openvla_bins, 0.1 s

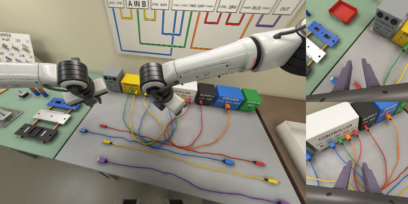R 98 33 498, 38 34 86, 63 58 -52, 30. L -269 3 526, -27 27 93, 84 -40 36, 30. Base. Head 0 48. Camera 499, 0 -67 -74

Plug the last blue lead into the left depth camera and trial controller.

140 137 120 128 138 138 60 125 133 125 127 120 119 59 128 128 128 128 128
